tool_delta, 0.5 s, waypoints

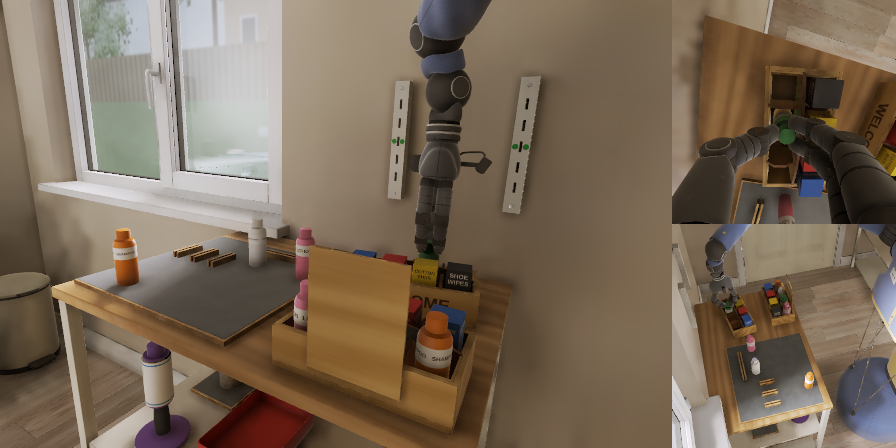R 183 185 657, -3 100 -6, -31 -7 -95, 10, tips 0 -17 177, 15 15 178, -15 17 179. Base. Camera 300, 1 24 97, 100 -4 0

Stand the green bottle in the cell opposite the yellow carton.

R500500501500500500512t500493500i500507500m500506500 B500500500
